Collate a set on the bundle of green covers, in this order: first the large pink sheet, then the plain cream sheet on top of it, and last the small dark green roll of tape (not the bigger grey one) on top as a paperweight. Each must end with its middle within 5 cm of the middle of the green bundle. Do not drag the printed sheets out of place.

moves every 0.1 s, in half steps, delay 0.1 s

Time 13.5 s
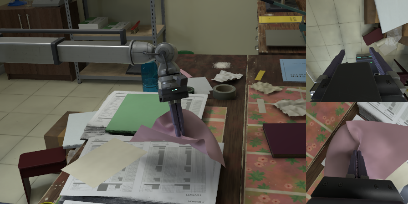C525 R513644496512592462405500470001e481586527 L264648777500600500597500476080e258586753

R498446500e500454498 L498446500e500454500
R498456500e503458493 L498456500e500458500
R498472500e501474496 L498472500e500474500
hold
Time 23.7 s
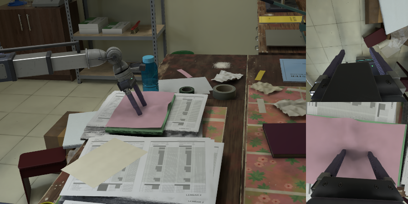C525 R481670595538592492479500402071e432612597 L264675777500600500597500476080e258612753

hold
hold
hold
hold
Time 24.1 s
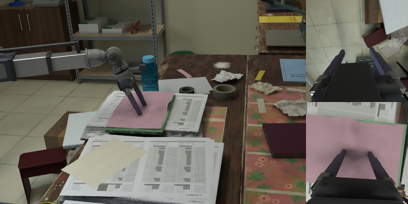C525 R481670595538592492479500402071e432612597 L264675777500600500597500476080e258612753

R500494502e502494502 L500492500e500494500
R500480502e502480502 L500480500e500480500
R500462500e500466502 L500462500e500466500
R498446500500500500500e496456501 L498448498e500456500
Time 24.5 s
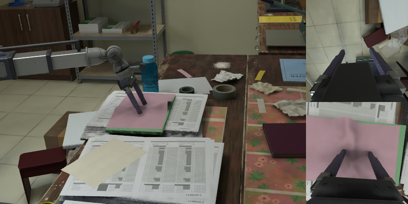C525 R481668596537592492479500402072e432611597 L264672778500600500597500476080e258611753

R498436500e492452501 L498438498e500452500
R498438500e494454501 L498440500e500454500
R500440500e496454501 L498438500e500454502
R500442500e500454500 L498440500e500454500
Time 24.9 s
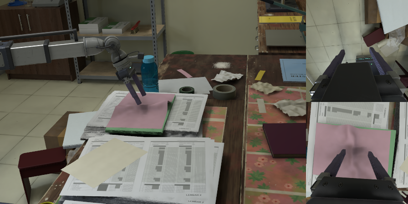C525 R481657596539592491479500402072e432601597 L264662777500600500597500476080e258601753

R498450498e506454499 L498448500e500454500
R498466498e508466499 L498464500e500466500
hold
hold
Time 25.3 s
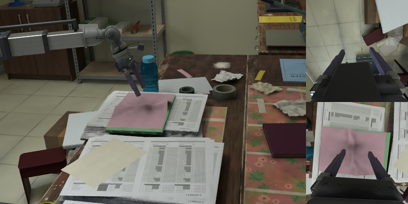C525 R481649595537592492479500402072e432592597 L264654777500600500597500476080e258592753

hold
hold
hold
R490500475501504504492 L500498500
R480502451503510506500
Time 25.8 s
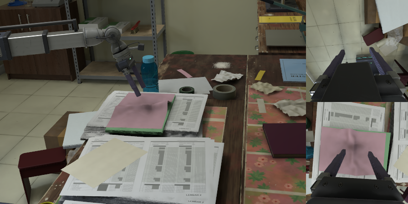C525 R481650595537592492479500402072e433592597 L264654777500600500597500476080e258592753

R471504424506514509500
R467506410506516511500
R464506401506516511500
R464506401506518511500
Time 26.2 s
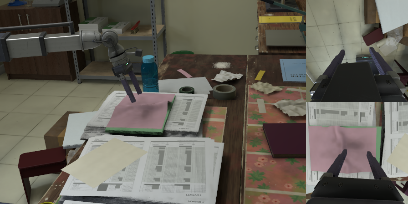C525 R476651581531595492470501404064e431592585 L264654777500600500597500476080e258592753

R464506401506518513500
R466504402506518513500
R464504403506518511500
R464502401506518511500
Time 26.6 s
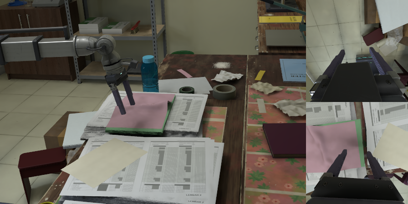C525 R469653561522597493459503409064e430592567 L264654777500600500597500476080e258592753

R464502401504518512500
R464502403504518513500
R464502403506518513500
R464500401506518513500
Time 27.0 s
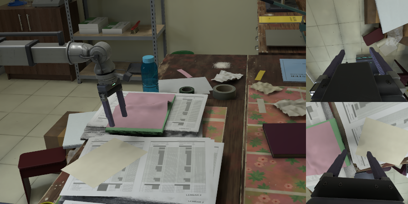C525 R461654540513599495447502415064e429592549 L264654777500600500597500476080e258592753

R464500401506518511500
R467498406504516512500
R471498424504514510500
R479498445503510508500
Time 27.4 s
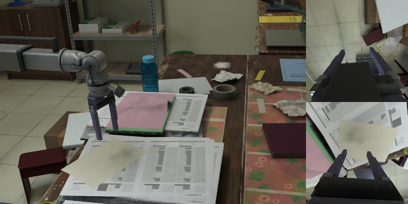C525 R454654520504600499437501423064e428592530 L264654777500600500597500476080e258592753

R487498470
hold
hold
hold
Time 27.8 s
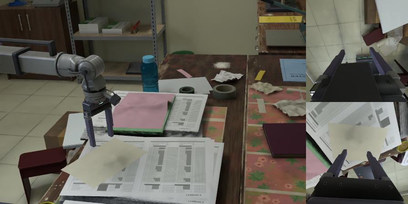C525 R451654512500600500433501426064e428592522 L264654777500600500597500476080e258592753

R500502500 L498504500
R500514500e502518500 L498516500e500518500
R498532500e502532500 L498534500e500532500
R498548500e500544502 L498550500e500544500
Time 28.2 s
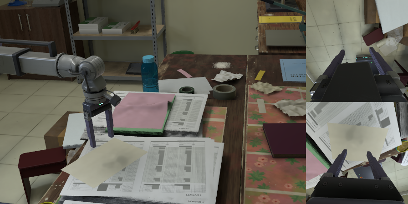C525 R451656512500600500433500426064e428593522 L264655777500600500597500476080e258593753

R498556500e502548500 L498558500e500548500
R498556500e502546500 L498558500e500546500
R498554502e502546500 L498556500e500546500
R500544502e502546502 L498546502e500546500
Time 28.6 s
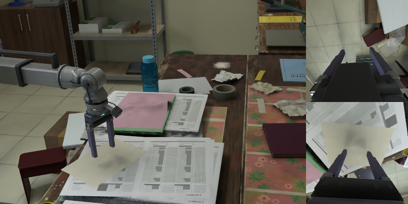C525 R451666512500600500433500426064e428603522 L264665777500600500597500476080e258603753

R500526500e502528500 L498528502e500528500
hold
R498494500
hold
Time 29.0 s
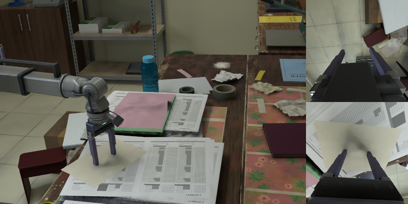C525 R451672512500600500433500426064e428609522 L264672777500600500597500476080e258609753

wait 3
R498498500 L500500500
R498500500 L500502500
R498502500
R498502500 L498504500
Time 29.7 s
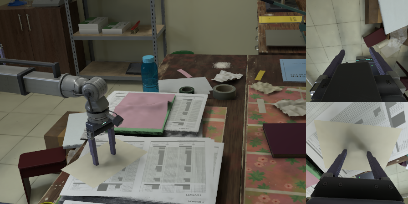C525 R451672512500600500433500426064e428609522 L264672777500600500597500476080e258609753

R498504500 L498506500
R498506500 L498508500
R500506500 L498508500
R500506500 L498508500
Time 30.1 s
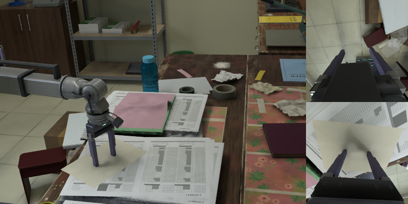C525 R451673512500600500433500426064e428610522 L264673777500600500597500476080e258610753

R500496500e498498500 L500498500e500498500
L502494500
hold
hold
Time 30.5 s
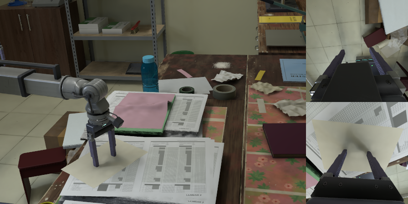C525 R451673512500600500433500426064e428610522 L264673777500600500597500476080e258610753

R498498500
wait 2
R498500500 L500502500
hold
L500500500
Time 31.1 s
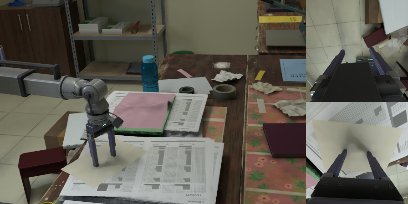C525 R451673512500600500433500426064e428611522 L264673777500600500597500476080e258611753

L500498500
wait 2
R500500500500498500490
R500500500500498500490
R498500500502500500490
hold
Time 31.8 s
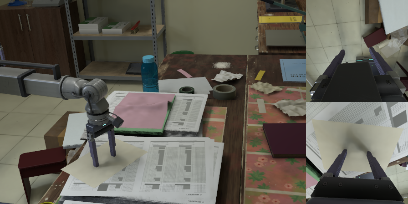C525 R451673512500600500434500425064e428611522 L264673777500600500597500476080e258611753

hold
R500498502500500500490
R502500502500500500490
R502500502500500500490
